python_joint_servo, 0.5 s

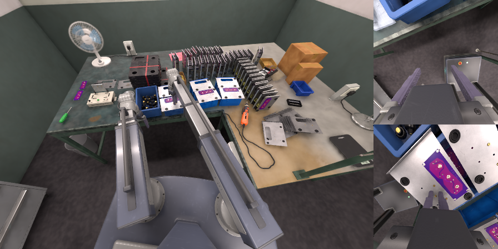R joints -28 159 167 0 -90 -38, 693 168 921, 0 0 -100, 91 -41 0, 13. L joints 25 12 37 0 -90 -25, 457 361 921, 0 0 -100, 0 -100 0, 80. Torso joints 670. Camera 32 9 1609, 56 6 -83, 11 -99 0
right.servo_j([-0.484, 0.159, 0.167, -0.001, -1.574, -0.661])
right.gripper.move(0.013)
left.servo_j([0.437, 0.012, 0.037, -0.001, -1.572, -0.437])
left.gripper.move(0.080)
torso.move(0.670)

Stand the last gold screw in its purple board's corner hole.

right.gripper.move(0.000)
left.servo_j([0.436, 0.012, 0.037, -0.001, -1.572, -0.436])
